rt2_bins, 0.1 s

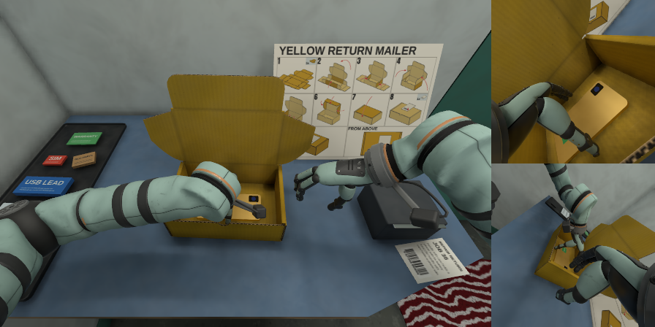R 427 -131 929, 4 14 -99, 34 93 14, 45, tips 12 11 104, 17 68 106, 4 68 105. L 490 36 828, 0 1 -100, -100 5 0, 81, tips 12 13 102, 18 -91 103, 3 -92 104. Base. Head 0 35. Camera 196 -1 1285, 67 0 -74, 0 -100 0

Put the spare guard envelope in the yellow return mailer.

0 128 128 128 128 128 128 114 128 128 128 128 128 128 128 128 128 128 128 144 128 128 128 0 128 128 128 128 128 128 128 128 128 128 128 128 128 128
